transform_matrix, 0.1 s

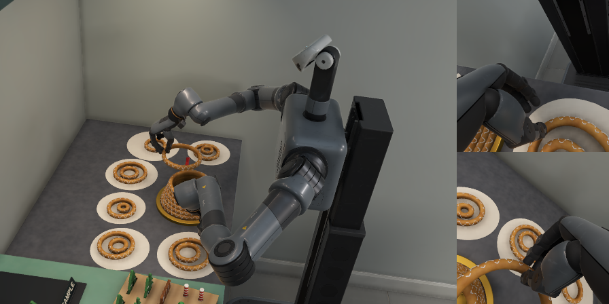R 519 -202 156, -14 0 -99, 99 -7 -14, 6, tips 17 30 123, 24 53 124, 6 52 124, -14 42 56. L 314 84 52, 5 6 -100, 64 77 8, 25, tips 17 -26 123, 25 -68 124, 6 -67 124, -13 -40 66. Base. Camera 267 1317 1233, 1 -82 -57, -99 -9 11
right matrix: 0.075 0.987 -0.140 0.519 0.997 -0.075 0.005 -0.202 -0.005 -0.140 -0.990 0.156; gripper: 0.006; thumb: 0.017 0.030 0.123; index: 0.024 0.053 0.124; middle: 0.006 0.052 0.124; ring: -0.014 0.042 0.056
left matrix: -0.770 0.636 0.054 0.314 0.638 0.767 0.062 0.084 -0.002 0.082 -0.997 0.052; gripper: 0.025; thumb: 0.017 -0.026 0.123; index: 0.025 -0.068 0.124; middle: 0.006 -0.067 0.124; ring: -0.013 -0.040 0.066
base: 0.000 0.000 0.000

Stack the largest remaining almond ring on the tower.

right matrix: 0.035 0.990 -0.140 0.496 0.999 -0.035 0.000 -0.156 -0.004 -0.140 -0.990 0.156; gripper: 0.000; thumb: 0.020 0.057 0.113; index: 0.023 0.040 0.118; middle: 0.006 0.040 0.118; ring: -0.013 0.043 0.056
left matrix: -0.770 0.635 0.054 0.313 0.638 0.768 0.064 0.085 -0.001 0.083 -0.997 0.049; thumb: 0.017 -0.025 0.123; index: 0.025 -0.067 0.124; middle: 0.006 -0.067 0.125
